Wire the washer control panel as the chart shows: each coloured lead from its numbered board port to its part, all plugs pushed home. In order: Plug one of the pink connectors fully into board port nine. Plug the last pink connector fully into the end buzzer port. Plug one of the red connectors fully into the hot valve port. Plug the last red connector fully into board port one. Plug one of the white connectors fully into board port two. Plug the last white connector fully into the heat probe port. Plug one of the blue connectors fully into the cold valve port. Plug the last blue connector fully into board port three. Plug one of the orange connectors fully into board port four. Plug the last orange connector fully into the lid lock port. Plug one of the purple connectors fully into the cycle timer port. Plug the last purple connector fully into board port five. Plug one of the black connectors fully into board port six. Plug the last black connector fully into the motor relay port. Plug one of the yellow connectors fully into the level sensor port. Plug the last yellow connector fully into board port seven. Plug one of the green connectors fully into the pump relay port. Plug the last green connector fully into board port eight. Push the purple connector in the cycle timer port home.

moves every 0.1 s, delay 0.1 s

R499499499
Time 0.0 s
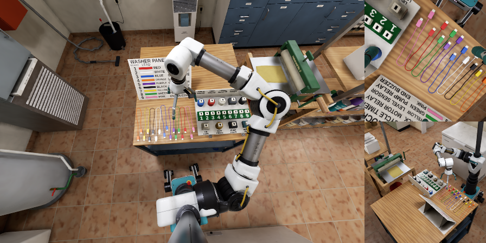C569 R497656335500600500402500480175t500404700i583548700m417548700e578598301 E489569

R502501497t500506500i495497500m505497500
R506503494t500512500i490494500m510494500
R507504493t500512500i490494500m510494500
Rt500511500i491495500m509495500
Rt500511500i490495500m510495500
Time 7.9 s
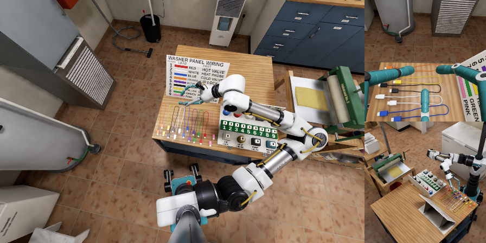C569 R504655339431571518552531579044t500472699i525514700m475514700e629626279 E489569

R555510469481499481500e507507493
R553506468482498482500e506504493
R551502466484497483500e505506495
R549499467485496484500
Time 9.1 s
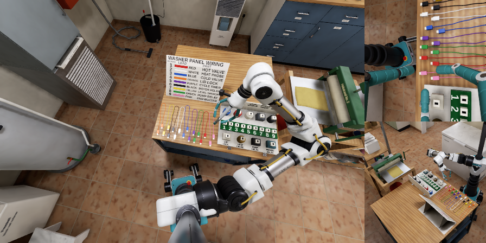C569 R550658310470592476561538570044t500472699i525514700m475514700e633630273 E489569

R515495488497497496500
R510496491497498497500
R506497495
hold
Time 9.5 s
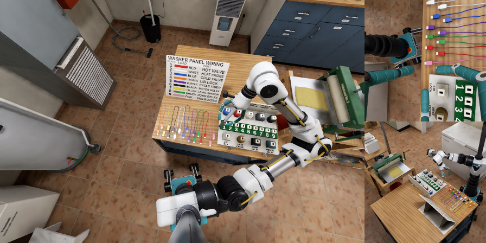C569 R555657307475593472560538571044t500472699i525514700m475514700e634630272 E489569

hold
hold
hold
R498506499500493500500t500502500i497499500m503499500
R498515499500486500500t500505500i495497500m505498500
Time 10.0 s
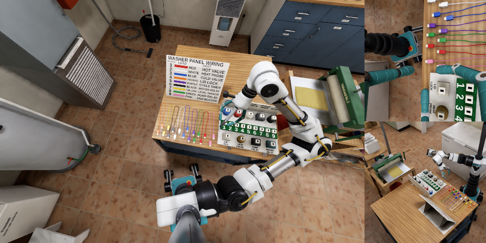C569 R556657306476593471560538571044t500472699i525514700m475514700e634630272 E489569

R497529500500475500500i495497500m505497500
R496539500501466500500t500505500i496497500m505497500
R495546500501460500500t500502500i497498499m503498499
R495550500500457500500t500507498i491495497m509495497
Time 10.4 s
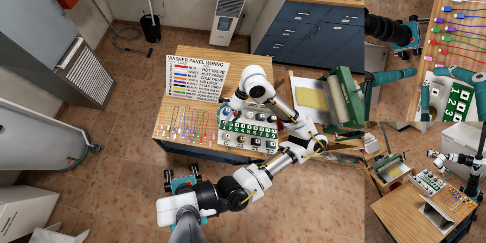C569 R556666306484593466539538584031t500478699i519511700m481511700e632632275 E489569

R495555500500458500500t500501500i497499499m502499499
R496559499500461500500t500506499i492496498m508496498
R497561498501470500500t500498502i504503502m496503502
R498560498501479500500t500498501
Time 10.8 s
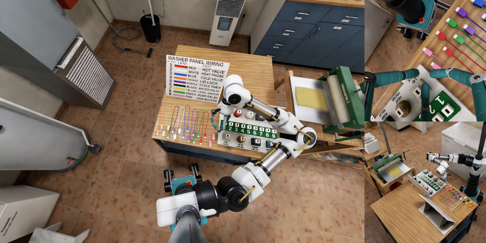C569 R556681306499593462502538592020t500481699i513508698m486508698e629636282 E489569

R499558498i506503502m494503502e501519501
R499554499e502517499
R499548499
R499539499
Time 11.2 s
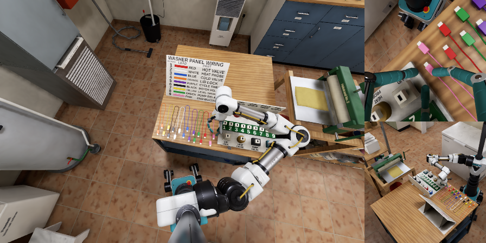C569 R556703306506593463486538591028t500479700i517510700m482510700e628642284 E489569

R499525498
hold
R499503499
hold
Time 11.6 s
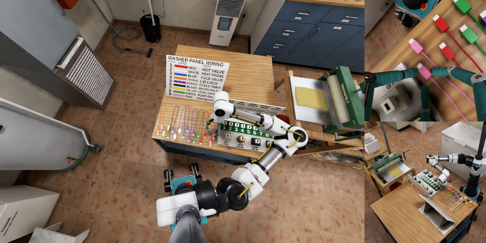C569 R556711306506593463485537592028t500479700i518510700m482510700e629646283 E489569

hold
hold
R500501497496499499500
R500503496492499499500
R500507495489499498500
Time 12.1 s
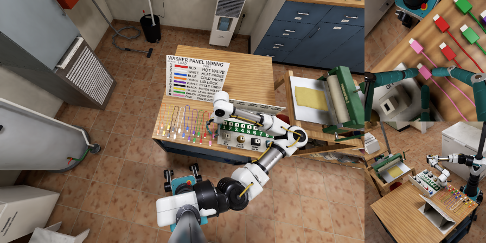C569 R556712306506592462485539591028t500479700i518510700m482510700e629646284 E489569

R500509495489499498500
R500511496492499498500
R500512497495499499500
R499509498
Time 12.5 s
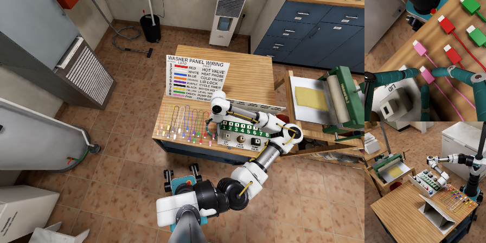C569 R557714304508587452485549586028t500479700i518510700m482510700e626647287 E489569

hold
hold
R499500499
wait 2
Ri490495500m510496500
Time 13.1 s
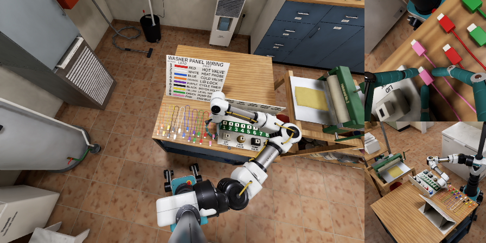C569 R557716304509587451485550585028t500479700i517509700m482509700e626648287 E489569

hold
hold
Ri495499499
Rm505500499
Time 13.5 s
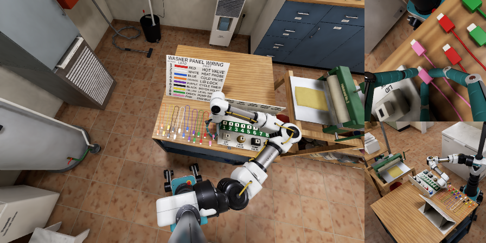C569 R557717304509587451485550585020t500479700i513506701m487506701e626648287 E489569

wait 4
R499496499t500506500i496500499m503499499
R499494499
R499490499t500506500
R499488499t500506500
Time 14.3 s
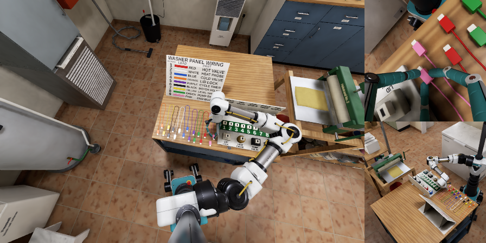C569 R557716304509587451485550585017t500485700i513506701m487506701e626648287 E489569

R499487499t500505500
R499486499t500506500
R500487499t500506500
R500488499t500506500
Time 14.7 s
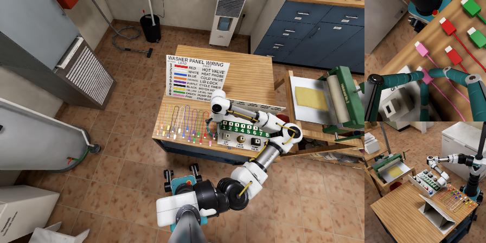C569 R557712304509587451485550585012t500492700i513506701m487506701e626647287 E489569

R500490499t500501499i495498498m505499498
R499491499t500505497i487494495m513494495
Rt500510495i480490492m520490492
Rt500513495i476489490m523488491
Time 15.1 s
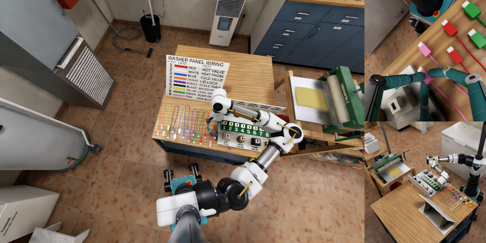C569 R557709304509587451485550585008t500496698i512504700m488505700e626646287 E489569

Rm523490491
Rt500509497i476491490
Rt500508497m523491490
Ri476492490
R499492500500500501500
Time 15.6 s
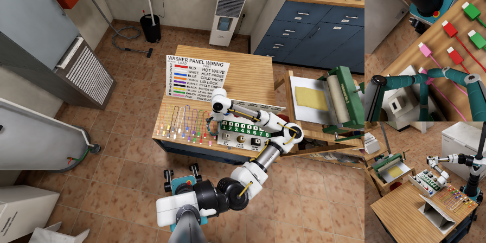C569 R557709304509587451485550585005t500499697i512504700m488504700e626646287 E489569

R499480503500500503500
R498463512503499510500t500507497i476493490m524492490e506488492
R496448525506498519500
R494437537511497526500m523493491
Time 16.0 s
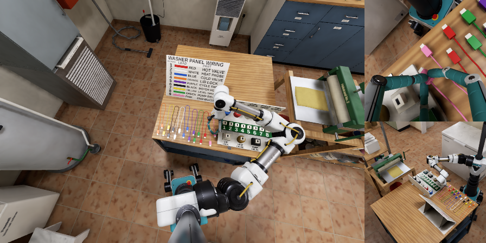C569 R556702306504587452482548586005t500499697i512504700m488505700e626644286 E489569

R492431544515496529500
R491430546520495527500
R490429547523494522500t500506498i475494490m524493491
R490430548525493517500e496482501
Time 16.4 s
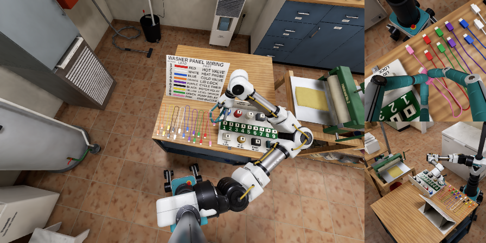C569 R552682321479592466466526591005t500499697i512504700m488505700e629640282 E489569

R489431550525493512500
R488432551524494509500
R488434552523494507500t500505499i474494490m525494490
R488436553521495505500
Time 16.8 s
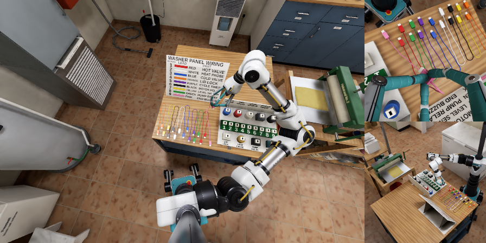C569 R548661339467594489458496591005t500499697i511505700m488505700e626634284 E489569

R489438552521495503500
R490444547519496500500
R491453539516496499500e476478515
R493461532514497498500t500503499i474494489e479482513
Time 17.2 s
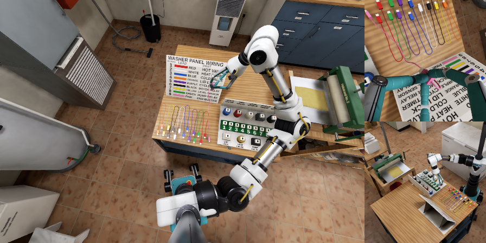C569 R544642357464593507453476585005t500499697i511505700m488506700e618627291 E489569

R495465528513497497500e482484509
R508479517511496497500e495494502
R527500499508494497500t500503499i473494489e518508486
R547521481506492498500m526494490
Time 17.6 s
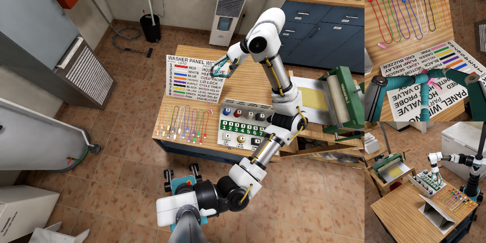C569 R545632366466592517449466579005t500499697i511505700m488506700e612621294 E489569

R560535468504491499500t500502499i473495489
R565540464503490499500
R565542461502489499500
R564542461502489499500t500502500
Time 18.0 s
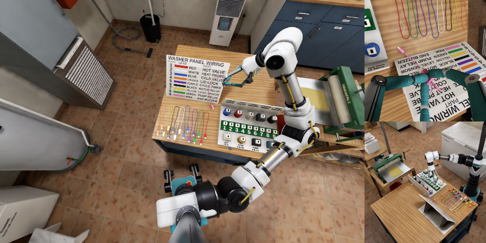C569 R563642357465592519441463572005t500499697i511505700m488506700e626629283 E489569

R564543461501489499500
R564543461501489499500
R564543461501489499500m526494489
R564542462501488498500
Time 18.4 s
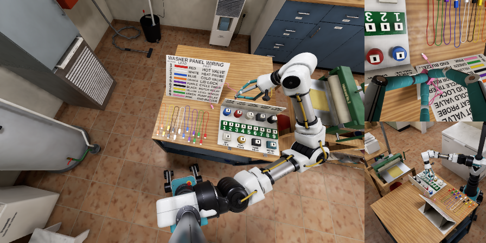C569 R583656345464592516433462564005t500499698i511505700m488506700e639640265 E489569

R564542462499488496500
R563542462498486494500
R563543462496485491500
R562543462495483488500
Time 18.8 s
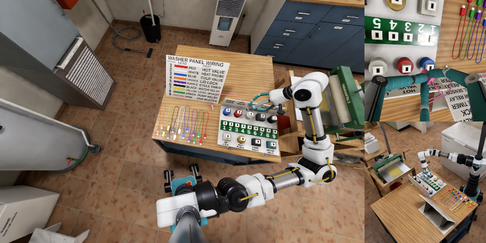C569 R604670333465593511423465554005t500499698i511505700m488506700e646646248 E489569

R561543462495483485500
R560541463496482485500
R560538465497483486500
R561533468499485489500e503507468
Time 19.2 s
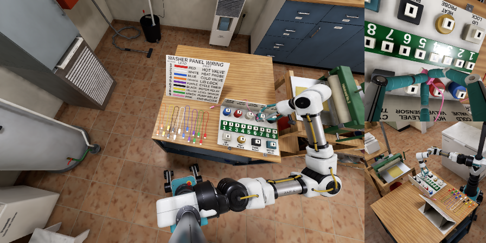C569 R625684321478598501410479539005t500499698i511505700m488506700e648649236 E489569

R562527474501487493500e502507472
R562521479503489497500e501508475
R561516483504491500500
R557513485504492501500
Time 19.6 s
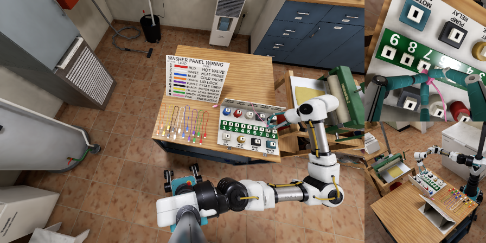C569 R645694314484599500405485526005t500499698i511505700m488506700e649651227 E489569

R549510488504494501500
R536507491504495500500
hold
R508500497i473494489
